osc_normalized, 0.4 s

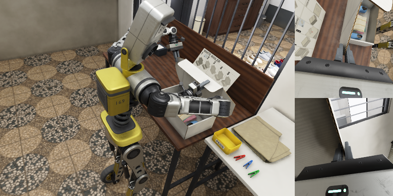R 499 -85 1119, 94 -1 35, -35 -1 94, 8. L 555 276 1065, 0 -57 -82, -100 1 -1, 8. Base. Camera -370 -746 1824, 43 63 -64, 86 -50 8

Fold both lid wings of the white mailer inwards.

[0.004, 0.000, -0.032, -0.004, -0.193, -0.001, 0.85, 0.000, 0.000, 0.000, 0.000, 0.000, 0.000, 0.84, 0.000, 0.000, 0.000]
